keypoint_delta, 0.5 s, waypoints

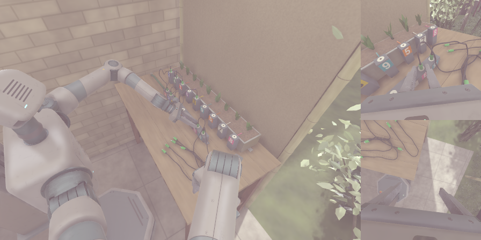R 88 625 198, 0 100 0, 59 0 -81, 128. L 78 814 739, 80 58 -15, -18 0 -98, 30. Base. Camera 885, -1 73 69, 100 1 0

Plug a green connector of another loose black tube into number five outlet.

R499500500501500501501500501 L422428426437570544447548539 B500500500
